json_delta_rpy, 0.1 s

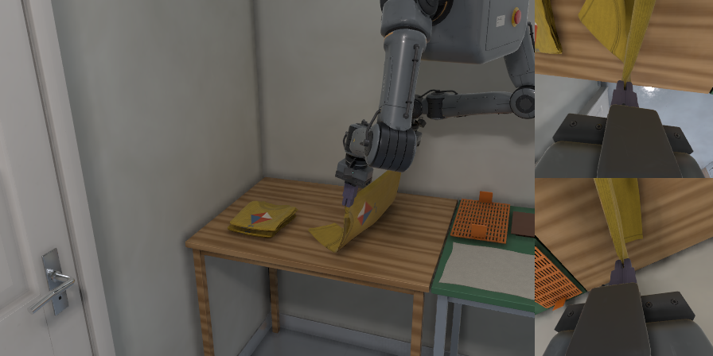R 313 -226 184, 20 3 -98, 97 14 21, 3. L 258 165 184, 20 3 -98, -97 -14 -20, 3. Base. Camera -598 1405 841, 64 -68 -36, -74 -68 -5

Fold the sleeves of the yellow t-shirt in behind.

{"right": {"position": {"x": -0.9, "y": 0.2, "z": -0.1}, "grip": 0.02}, "left": {"grip": 0.02}}
